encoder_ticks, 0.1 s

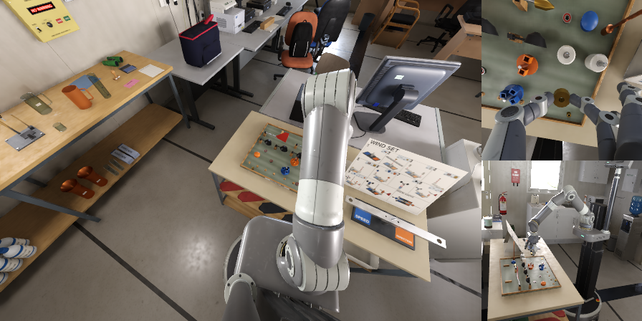R joints -16 48 -35 107 33 45 35, 573 -111 123, 1 0 -100, -6 -100 0, 26, tips 0 -26 175, 30 106 171, 0 23 178, -30 106 171. Torso joints 869. Base. Camera 7 175 924, 52 14 -85, 25 -97 0
1867,2597,1645,3270,2419,2556,2451,26,0,-26,175,30,106,171,0,23,178,-30,106,171,869,0,0,2048

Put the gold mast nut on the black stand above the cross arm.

1934,2549,1668,3281,2339,2566,2288,11,0,-13,171,30,98,175,0,4,170,-30,100,174,869,0,0,2048
